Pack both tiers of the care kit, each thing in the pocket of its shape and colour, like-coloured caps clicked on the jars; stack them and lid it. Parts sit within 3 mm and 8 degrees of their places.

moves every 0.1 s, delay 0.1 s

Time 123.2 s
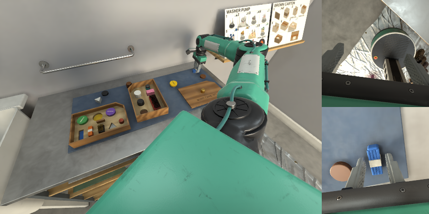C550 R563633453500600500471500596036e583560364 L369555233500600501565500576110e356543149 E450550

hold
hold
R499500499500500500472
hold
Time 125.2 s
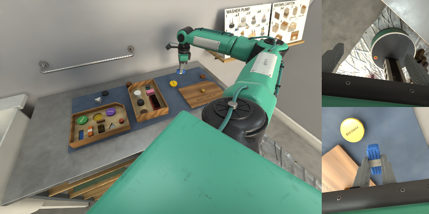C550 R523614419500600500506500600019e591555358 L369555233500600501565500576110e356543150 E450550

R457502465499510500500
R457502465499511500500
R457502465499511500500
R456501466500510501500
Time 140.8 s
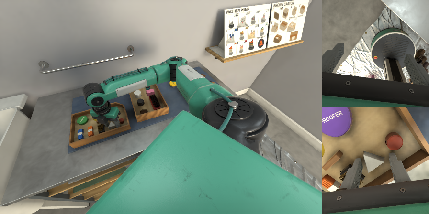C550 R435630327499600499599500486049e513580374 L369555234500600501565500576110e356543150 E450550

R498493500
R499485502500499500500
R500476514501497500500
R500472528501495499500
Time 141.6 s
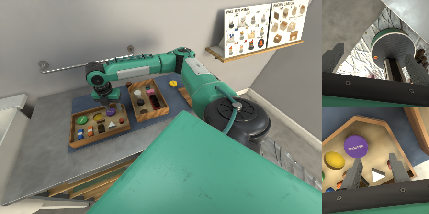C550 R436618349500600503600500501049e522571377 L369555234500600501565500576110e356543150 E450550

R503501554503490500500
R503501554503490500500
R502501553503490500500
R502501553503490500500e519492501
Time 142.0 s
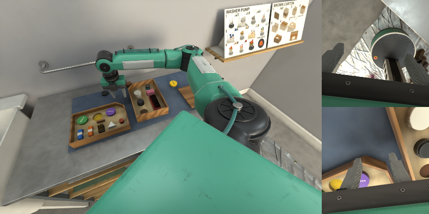C550 R438618373498600507599500517049e529569378 L369555234500600501565500576110e356543150 E450550

R503502553503490500500e518491501
R503502553504490501500e515491501
R503501552503490501500e514496500
R503501549503491501500e511498500
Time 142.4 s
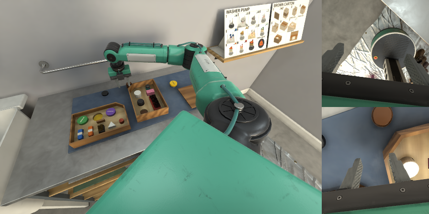C550 R439618396496599510595501532049e532567378 L369555234500600501565500576110e356543150 E450550

R502502537503494500500e509497500
R500501524502496500500e508497500
R498500511e508497500
hold
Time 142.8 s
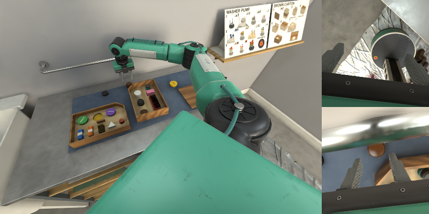C550 R440618407495599512592500538049e531567378 L369555233500600501565500576110e356543150 E450550

hold
hold
hold
hold
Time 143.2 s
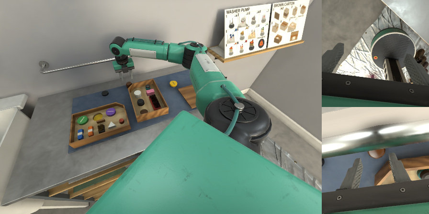C550 R440618407494599513592500538049e531567378 L369555233500600501565500576110e356543150 E450550

R500502500
hold
hold
R499501500
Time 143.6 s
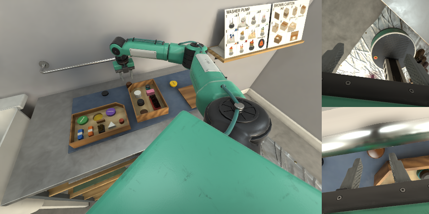C550 R441618407495599513592500538049e532567378 L369555233500600501565500576110e356543150 E450550

hold
hold
R498505501500499500509
R498510502
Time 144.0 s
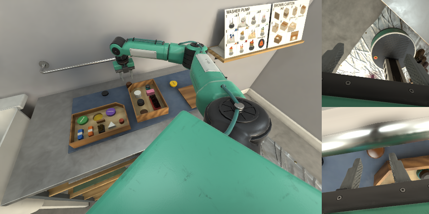C550 R441619408494599513592500539050e532567378 L369555233500600501565500576110e356543150 E450550

R498518503
R498524503
R498526503
R498524502
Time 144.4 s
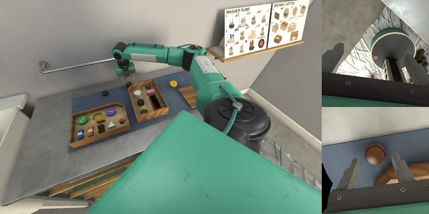C550 R440627409494599512592500539058e531570378 L369555233500600501565500576110e356543150 E450550

R498519501
R498512501
R498506501
R499503500
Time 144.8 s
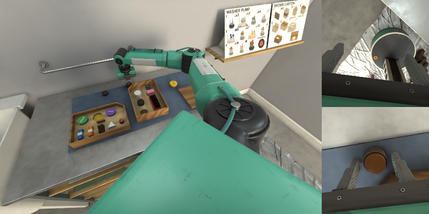C550 R440633409494599512592500539058e530573377 L369555233500600501565500576110e356543150 E450550

hold
hold
R499501500500500500471
hold
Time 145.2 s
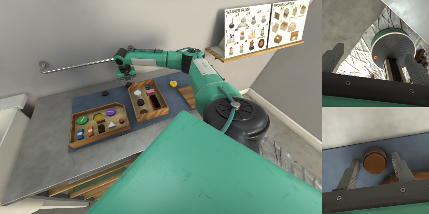C550 R440633409494599513592500539047e531573377 L369555233500600501565500576110e356543150 E450550

hold
hold
R498501500
R498494500
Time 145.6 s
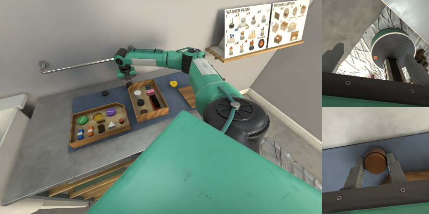C550 R440633409494599512592501539040e531573377 L369555233500600501565500576110e356543150 E450550

R498485500
R499471500e511484502
R500461498
R507466485500497500500
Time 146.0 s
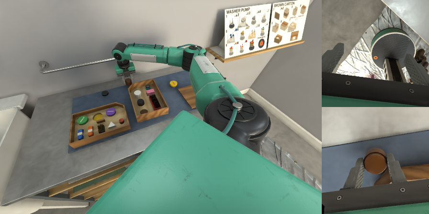C550 R440620409494599513592501539040e531567378 L369555233500600501565500576110e356543150 E450550

R514479470500493500500
R519490461500490499500
R521498457499489499500
R521502455499490500500
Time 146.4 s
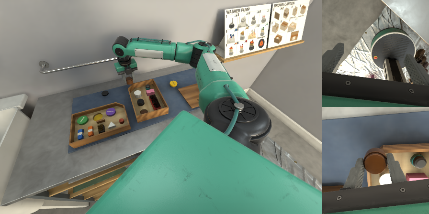C550 R449614393492599512586500551040e543566378 L369555233500600501565500576110e356543150 E450550

R522502454499490500500e537495494
R522502454499489499500e534492494
R522502454499489499500
R522502454500489500500
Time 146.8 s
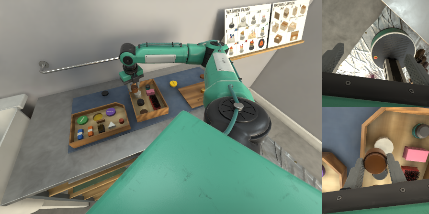C550 R459614374491599511577500564040e554564376 L369555233500600501565500576110e356543150 E450550

R522502455500489500500
R522503455499489499500
R520507457499490499500
R513518470499493500500
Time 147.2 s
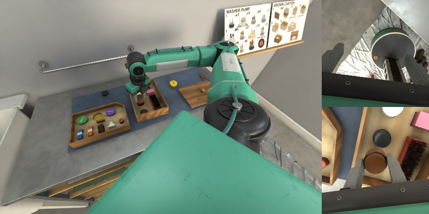C550 R469615355489599510566500575040e562564373 L369555234500600501565500576110e356543150 E450550

R506527485
R501527495499499499500
R499521499500499499500
R499511500
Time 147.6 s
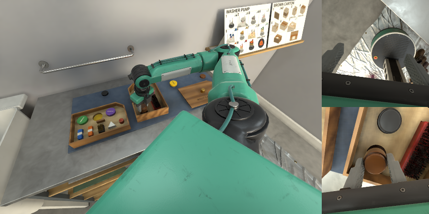C550 R471625351489599508564500577040e563567373 L369555234500600501565500576110e356543150 E450550

hold
hold
hold
hold
